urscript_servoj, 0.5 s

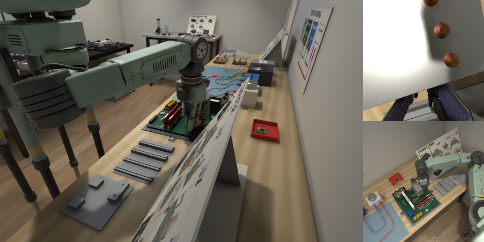R joints 51 100 -78 118 -74 94 1, 636 79 59, 0 4 -100, 93 -37 -2, 11. Torso joints 618. Base. Camera 824 -479 410, -32 80 -51, 93 37 1
servoj([0.8904, 1.7507, -1.3533, 2.0559, -1.2921, 1.6342, 0.0090])
rq_move(232)
set_torso([0.618])
set_base([0.000, 0.000, 0.0000])

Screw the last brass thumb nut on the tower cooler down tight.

servoj([0.9118, 1.8888, -1.4308, 2.0517, -1.2063, 1.5075, 1.0833])
rq_move(239)
